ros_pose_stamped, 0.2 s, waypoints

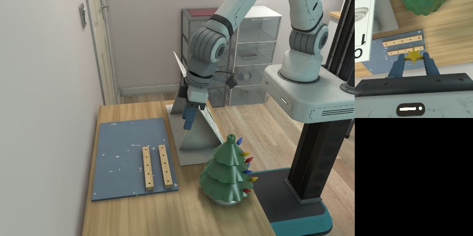R 592 314 1042, 20 -3 -98, 12 99 -1, 40. Base. Camera 732 964 1494, -14 -82 -56, -99 17 0
pose: {position: {x: 0.5917, y: 0.3135, z: 1.0424}, orientation: {x: 0.060, y: 0.993, z: -0.009, w: 0.103}}
gripper: {position: 0.0403}
base: {forward: 0.0000, left: 0.0000, turn_left: 0.000}

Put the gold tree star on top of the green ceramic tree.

pose: {position: {x: 0.5468, y: 0.3381, z: 1.0559}, orientation: {x: 0.046, y: 0.994, z: -0.011, w: 0.100}}
gripper: {position: 0.0014}
base: {forward: 0.0002, left: 0.0000, turn_left: 0.000}
